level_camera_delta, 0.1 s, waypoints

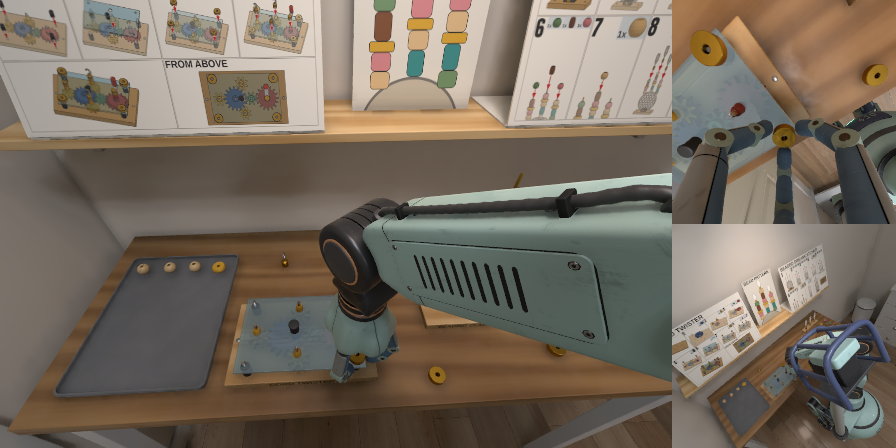R 32 457 201, 0 100 1, 44 0 -90, 30, tips 0 -23 147, 20 12 147, -20 12 146. Base. Head -3 42. Camera 518, 0 67 74, 100 0 0

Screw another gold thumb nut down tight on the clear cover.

R500500500500501500489t500505500i495497500m505497500 B500500500 E499500
